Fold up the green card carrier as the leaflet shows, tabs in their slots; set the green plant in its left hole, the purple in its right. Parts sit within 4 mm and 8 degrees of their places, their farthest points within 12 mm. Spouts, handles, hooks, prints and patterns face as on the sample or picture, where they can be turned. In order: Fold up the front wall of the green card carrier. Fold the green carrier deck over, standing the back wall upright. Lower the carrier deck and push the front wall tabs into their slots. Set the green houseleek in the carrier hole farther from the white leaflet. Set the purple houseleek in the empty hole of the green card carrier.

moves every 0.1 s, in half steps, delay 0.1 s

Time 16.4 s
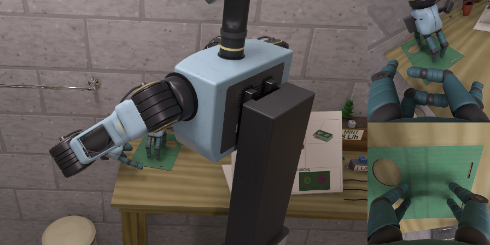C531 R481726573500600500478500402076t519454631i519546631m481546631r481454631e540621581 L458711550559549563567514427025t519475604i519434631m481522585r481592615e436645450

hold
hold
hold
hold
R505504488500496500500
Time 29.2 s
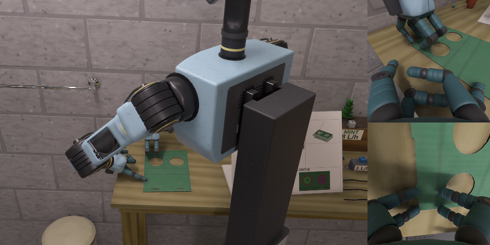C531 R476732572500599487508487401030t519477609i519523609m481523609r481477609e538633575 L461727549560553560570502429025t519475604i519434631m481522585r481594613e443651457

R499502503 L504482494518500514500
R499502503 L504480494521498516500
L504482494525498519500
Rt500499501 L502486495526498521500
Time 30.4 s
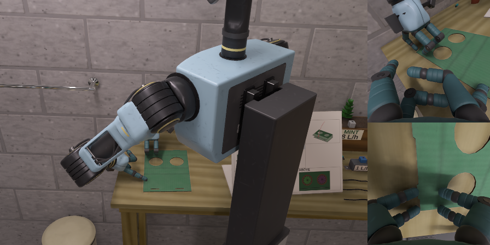C531 R476732573501599487507487401030t519477609i519523609m481523609r481477609e537634574 L461723550552550569571520432025t519475604i519434631m481522585r481598609e442652450

hold
L496524497
hold
L496502500500500500500
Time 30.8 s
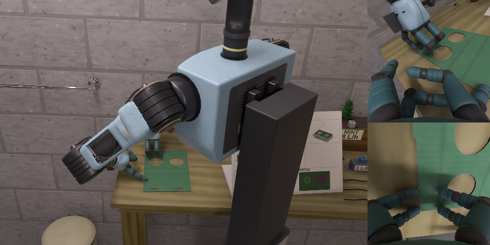C531 R477732573501599487507487401030t519477609i519523609m481523609r481477609e537634574 L461723550553551568569520431025t519475604i519434631m481522585r481599608e442651451

hold
hold
hold
Rr500500501
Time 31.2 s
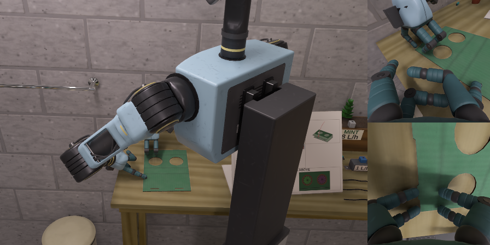C531 R476733574501599487507487401029t519477609i519523609m481523609r481477608e537634574 L460723551554553566571514431025t519475604i519434631m481522585r481591616e441651452

hold
hold
L501506502
L499508503
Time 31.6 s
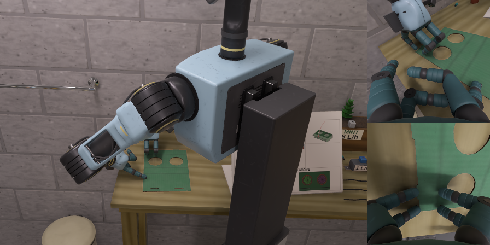C531 R476732573501599487507487401030t519477609i519523609m481523609r481477609e537633574 L460722550554552567570518431025t519475604i519434631m481522585r481591616e441651451

L500512504
L500514504
L500516504
L500516504
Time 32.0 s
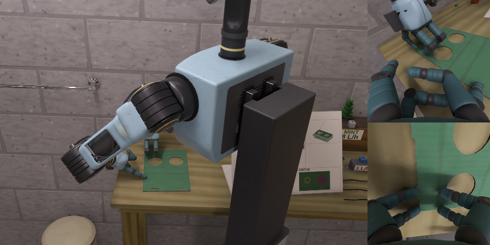C531 R476732573501599487507487401030t519477609i519523609m481523609r481477609e537633574 L460723551554552566570516430025t519475604i519434631m481522585r481593614e442651453

L498518505
L500518504
hold
hold
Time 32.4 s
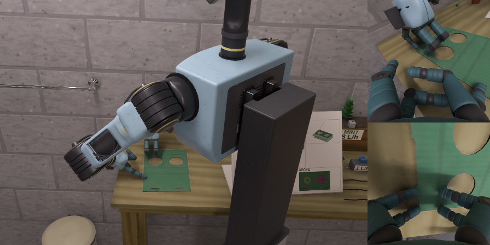C531 R476732573501599487507487401030t519477609i519523609m481523609r481477609e537633574 L460724552555552566570514430025t519475604i519434631m481522585r481596612e443652455

hold
hold
R502504495t500500501 L500514500
R502504490498502501500 L499516503
R501506488t500501500r500499500
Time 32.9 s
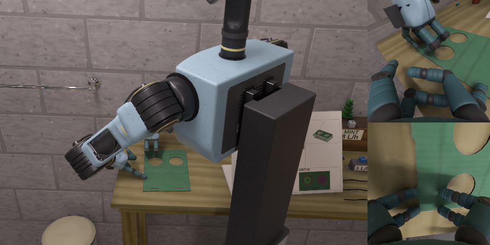C531 R476733573501599487507487401030t519477609i519523609m481523609r481477609e537633574 L460724553555553565570513430025t519475604i519434631m481522585r481596611e443651456

L500516500
hold
hold
hold
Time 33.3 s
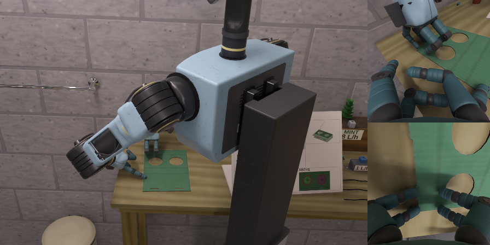C531 R476733573501599487506487401031t519476609i519523609m481523609r481477609e537633574 L460725553555553565570512430025t519475604i519434631m481522585r481598609e444652457

R500504491t500503501 L500514500
R500502491
R502496490
R500490491t500504500
R500484491
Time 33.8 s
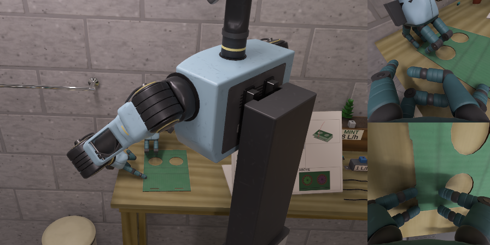C531 R476732573501599487506487401032t519475610i519523609m481523609r481477609e537633575 L460725554555553564571512430025t519475604i519434631m481522585r481598609e444652457

R500478491t500506499
R499470489t500506498
R499462485t500507497
R499454480
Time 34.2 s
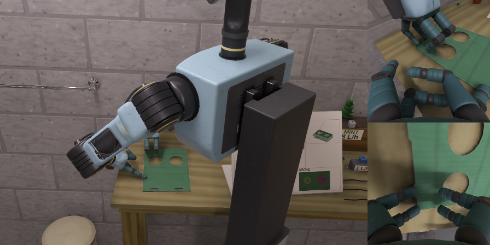C531 R476729572501599486506486401033t519474612i519523609m481523609r481477609e539631577 L460725554555553564571511430025t519475604i519434631m481522585r481599608e444652457

R500446473t500508496
R499442467t500509495
R499442462
R498450461t500510494
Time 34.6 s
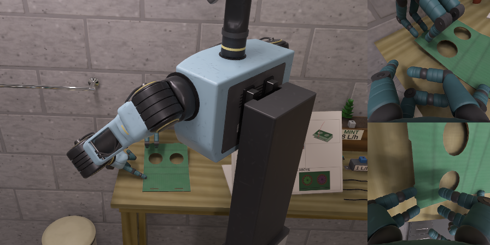C531 R477720570500599487506487401033t519473611i519523609m481523609r481477609e541626581 L460725554555553564570511430025t519475604i519434631m481522585r481599608e444652457

R499462467t500507496
R501476484t500497501
Rt500495502
hold
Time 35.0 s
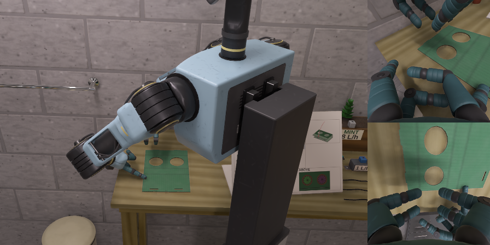C531 R476713564500599486506486401026t519481607i519523609m481523609r481477609e542622582 L460725553555553565571512430025t519475604i519434631m481522585r481599608e444652457

hold
hold
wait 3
R496502502
hold
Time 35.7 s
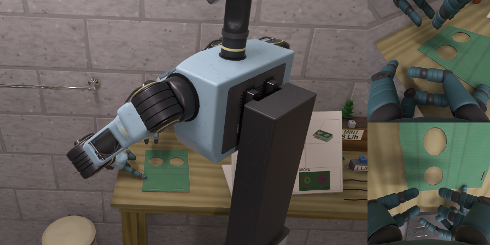C531 R477713564501599486506486401030t519477609i519523609m481523609r481477609e542621583 L460725553555553564570512430025t519475604i519434631m481522585r481599608e444652457

hold
hold
hold
R502506513
R503516525500498500500 L501514502
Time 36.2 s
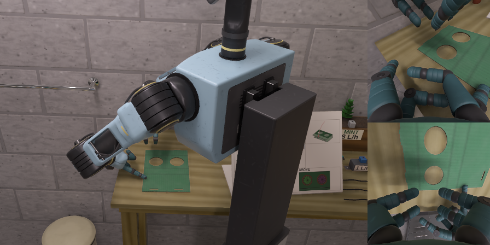C531 R476713565501599486506486401030t519477609i519523609m481523609r481477609e542622582 L460725553555553564570512430025t519475604i519434631m481522585r481599608e444652457

R506538544500494500500
R507558550501492502500 L502514504
R504572545
R502576530501496502500
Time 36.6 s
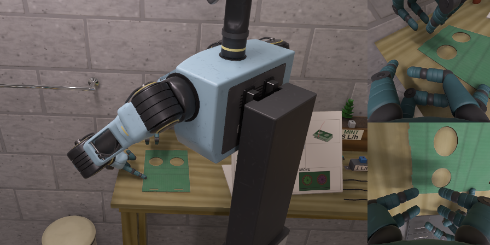C531 R477718570501599486509486401030t519477609i519523609m481523609r481477609e542625581 L460725554555553564570512430025t519475604i519434631m481522585r481599608e444652458

R501566515
R501550506
R501536502
R500528500
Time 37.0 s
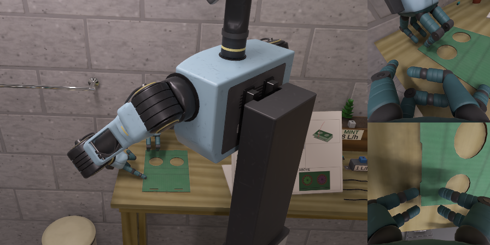C531 R477729574501599486511486402030t519477609i519523609m481523609r481477609e540632577 L460725554555553564570512430025t519475604i519434631m481522585r481600607e444652458

R500518500
hold
R500504500
hold
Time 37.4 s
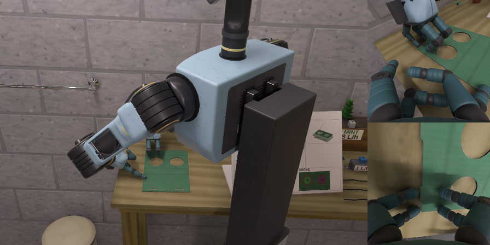C531 R477733574500599486510486402030t519477609i519523609m481523609r481477609e539634575 L460725554555553564570512430025t519475604i519434631m481522585r481600607e444652458

hold
Rt500499501r500500501
R500504496 L501514502
R500502491 L501516502
R502502486t500499502
R501504484
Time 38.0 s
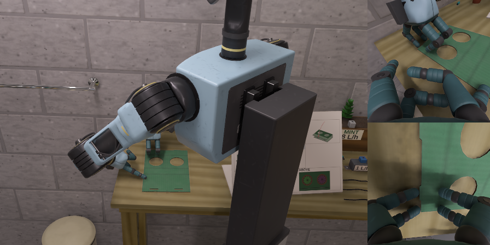C531 R477733574500599487510487401030t519477609i519523609m481523609r481477609e539634575 L460725554555553564570511430025t519475604i519434631m481522585r481600607e444652458

R502504486
hold
L501514502
hold
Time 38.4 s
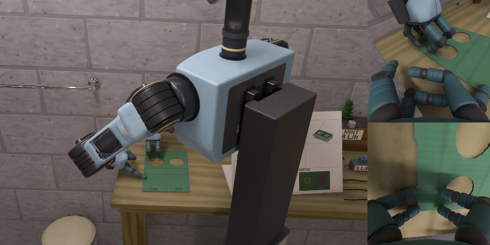C531 R477732572500599487510487401031t519476609i519523609m481523609r481476610e539633575 L460725554556554564570511430025t519475604i519434631m481522585r481600607e444652459

hold
R500504491
R502504490t500501500r500502499
R502500490t500502499i500497499m500497499r500503498
R502498490t500506497i500492496m500492496r500508496
R500492491t500509495i500488493m500488493r500512493
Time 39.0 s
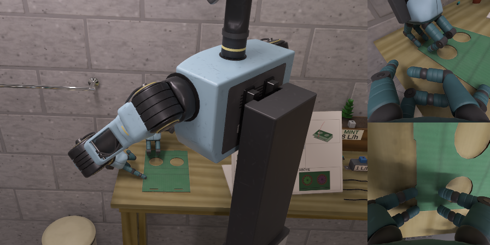C531 R478732572500599487510487401030t519475609i519522608m481522609r481476609e539633576 L460725554556554564570511430025t519475604i519434631m481522585r481600607e444652459

R500488491i500491495m500491495
R498484487t500507497i500496499m500496499r500509495
R499484485t500504499i500502502m500502502r500506498 L501512502
Rt500502500i500504503m500504503r500503499
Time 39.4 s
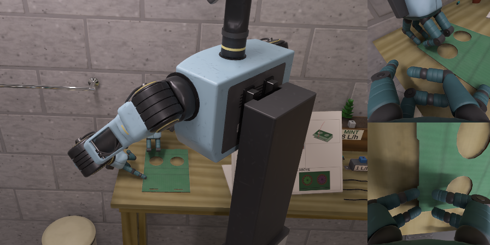C531 R478730573500599487510487401018t519479608i519512604m481512604r481479608e540632577 L460726554556554563570510429025t519475604i519434631m481522585r481600607e444651458

R499494485t500501500i500505503m500505503r500502499
Ri500504503r500502499
Rt500502500i500503502m500503502
Rr500503499
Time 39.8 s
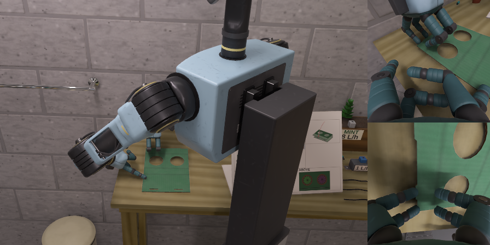C531 R478729572500599486510486401025t519476609i519517607m481517607r481476609e540631578 L460725554556554563570511429025t519475604i519434631m481522585r481600607e444651458

Ri500502501m500502501
R497496490t500503499
R498488487t500505498i500499499m500499499r500506497
R497478486t500507497i500496498m500496498r500509496
R498468483t500509495i500492496m500492496r500513493
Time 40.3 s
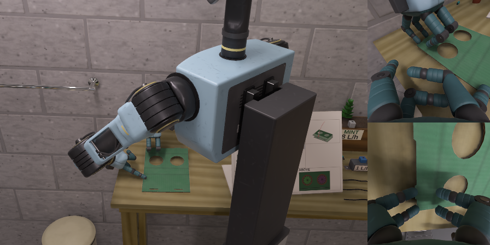C531 R478728572500599486510487401027t519475610i519518608m481518608r481475610e540631578 L460725554556554563570510429025t519475604i519434631m481522585r481600607e444652458

R499460476t500510495i500493496m500493496
R499454471t500507497i500498499m500498499r500510495
R500452464t500503499i500503502m500503502r500505498
R500454460i500505503m500505503r500504498
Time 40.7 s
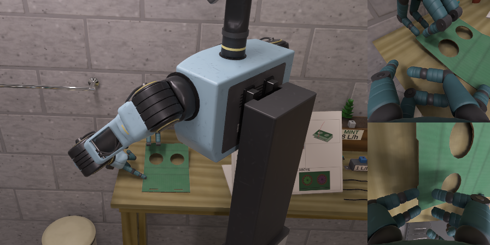C531 R478721571500599487510487401018t519478608i519512605m481512605r481478609e542627581 L460726554556554563570510429025t519475604i519434631m481522585r481600607e444651459

R499458458t500502500i500505502r500503498
R498464461i500504502m500504502r500503499
R499476467t500503500e493480504
Rt500502500i500506502m500506502r500499501e494488501
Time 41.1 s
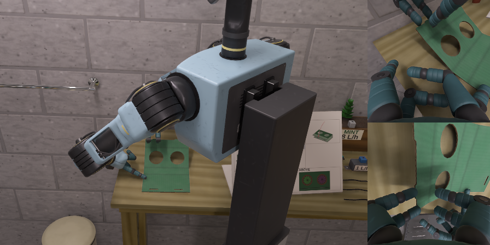C531 R478714567500599487510487401026t519475609i519517607m481517607r481478609e544622583 L460725554556554563570511429025t519475604i519434631m481522585r481600607e444651459

hold
Rt500503499m500504501
Rt500504498r500499500
Rt500505498
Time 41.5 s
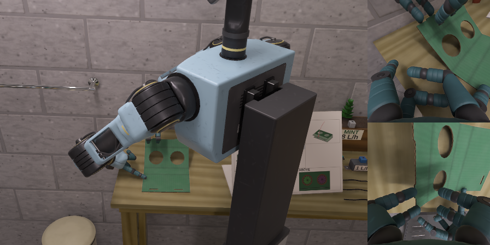C531 R478712565500599487510487401032t519474610i519523609m481522609r481478609e543620583 L460725554556554563570511429025t519475604i519434631m481522585r481600607e444652459

Rt500505498
R496512497499504498500t500506498
R496520506499508498500
R495536518496510497500t500506498
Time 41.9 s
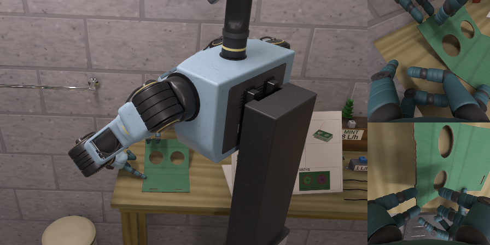C531 R478713565501599487509487401032t519475609i519523609m481523609r481477609e543620583 L460725554556554563570511429025t519475604i519434631m481522585r481600607e444651459

R494546525493512499500
R495554531488508499500t500506499
R495552531484506499500
R496548529479502499500t500505499
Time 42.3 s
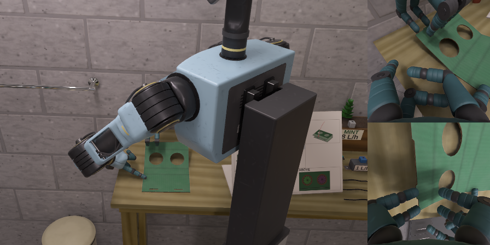C531 R477720570501598483504483402029t519478609i519523609m481523609r481477609e542625581 L460725554556554563570511429025t519475604i519434631m481522585r481600607e444652459

R497542526478502500500
R499540516480500501500
R499540507485500501500t500497501
R501534493487500502500t500496501
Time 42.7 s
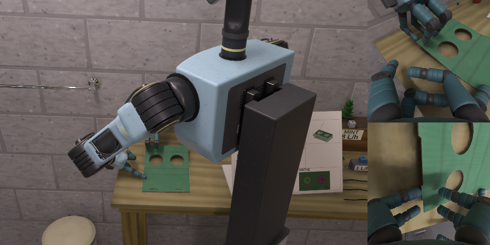C531 R477727574501596471503471404025t519481608i519523609m481523609r481477609e539633576 L460725554555554564570511430025t519475604i519434631m481522585r481600607e444652459

R500524482489500501500t500496501
R502512472491500500500
R500502469
R500490473511500499500
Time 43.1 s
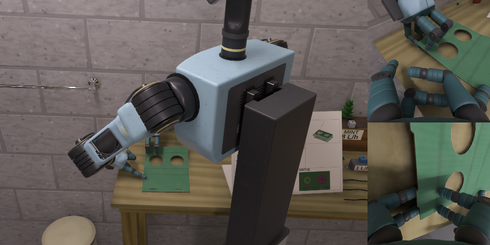C531 R477731570501594465503465407030t519477609i519523609m481523609r481477609e537637572 L460725554555554564570511430025t519475604i519434631m481522585r481600607e444652459

R499476480527500500500
R500462487538500501500
R502454486543500501500
R503450479545500500500
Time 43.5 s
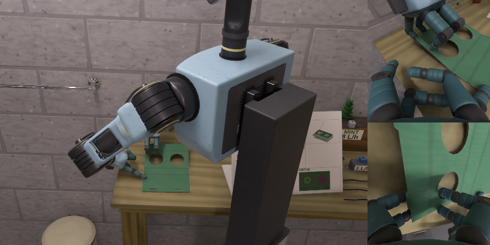C531 R477727567501598479503479402030t519477609i519523609m481523609r481477609e540632577 L460725554556554564570511430025t519475604i519434631m481522585r481600607e444652459

R501448470546500502500
R501452466546500502500
R501460466543500501500
R501470470536502500500
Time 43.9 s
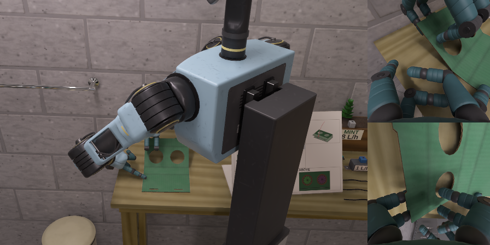C531 R477718564500600506504506400030t519476609i519523609m481523609r481477609e538621580 L460725554556554564570511430025t519475604i519434631m481522585r481600607e444652459

R500480478527502500500
R500490487
Rt500501499
R500500496502500499500
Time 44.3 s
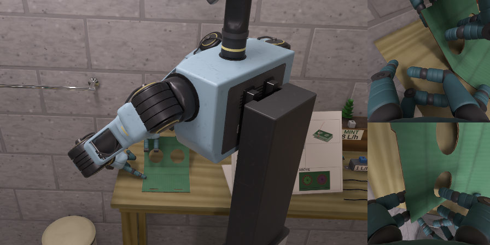C531 R477715561499598520503520402031t519476609i519523609m481523609r481476609e533617578 L460725554556554564570511430025t519475604i519434631m481522585r481600607e444652459

R499502498
Rr500501499
hold
R501506502504500498500t500502500
R500514509509500500500 L503512501
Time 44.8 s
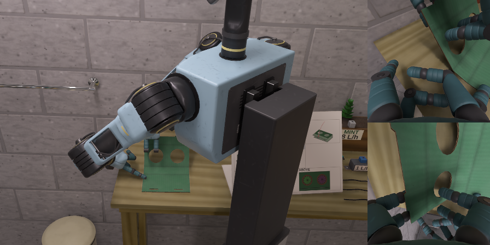C531 R477715560499598521503521402030t519476609i519523609m481523609r481477609e533617578 L460725554556554564570511430025t519475604i519434631m481522585r481600607e444652459

R501526520515502499500 L504512498
R499542530516502501500r500501500
R499552534513502500500
R501554533
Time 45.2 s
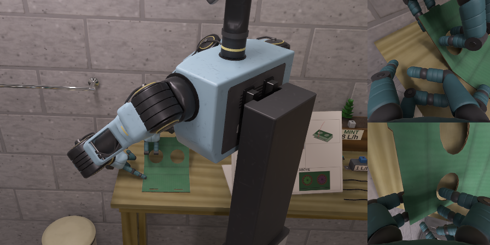C531 R477719564499596528503528404029t519477609i519523609m481523609r481477609e532619577 L460725554555553564570511430025t519475604i519434631m481522585r481600607e444652458

R501552533500500500500
R500550531497500499500t500501499
R501542529502502499500
R501530520515502499500m500500503e493528481
